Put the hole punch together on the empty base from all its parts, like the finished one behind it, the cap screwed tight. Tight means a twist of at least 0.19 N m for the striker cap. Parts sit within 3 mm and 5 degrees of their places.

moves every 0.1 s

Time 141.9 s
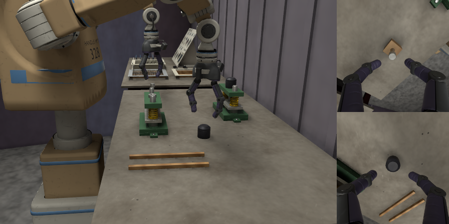C517 R528567474499600499572500431062t500460646i500539647e502476430 L485557569500600499431499427046t500531646i500469646e458466612

R499513499500501499500
R499506499
hold
hold
hold
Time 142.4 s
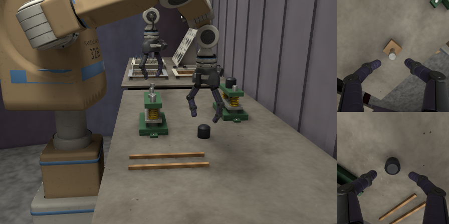C517 R528570474500600499572500431062t500460646i500539647e503479430 L485557569500600499431499427046t500531646i500469646e458466612

R499501499500499500500t500504499i500495499 L499501499t500496500i500504500
R499505499500497500500t500514498i500480497 L499505499
R499512499501493500500t500506499i500491499 L499510499t500496500i500504500
R499517499501490500500t500498501i500503501 L500514499i500504500
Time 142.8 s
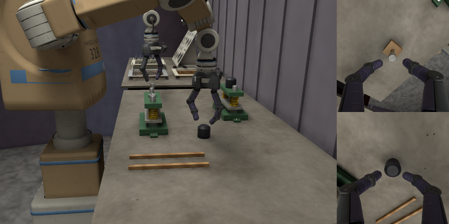C517 R528573474499600500577500436041t500469645i500527645e503480430 L485560570499600499431499427038t500527646i500473646e459468612

R499519499500490500500t500494501 L500515499t500493499i500511498
R499517499500491500500i500507501 L499514499t500497499i500504499
R499512499501493500500 L499510499t500501501i500498501
R498508498500496499500 L499505498
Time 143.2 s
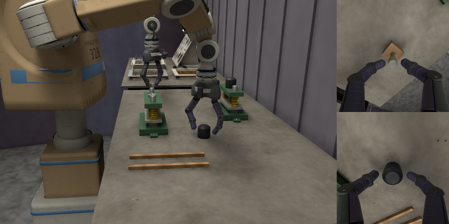C517 R528580474499600500584501445055t500464646i500536647e504484431 L485566570500600499431499427032t500525646i500476646e462471612

L499501498t500503501
Lt500501500
R499498499501500500500
hold
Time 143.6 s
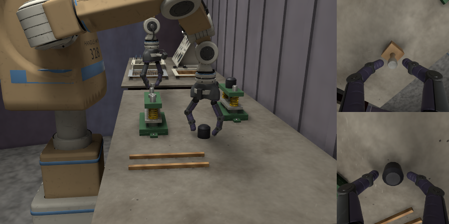C517 R528581474500600500584500446055t500464646i500536647e505485431 L485566569500600499431499427036t500527646i500474647e463472612

hold
Rt500505500i500495500 Lt500495500i500505500
hold
R499499499t500505500i500495500 Lt500495500i500506500
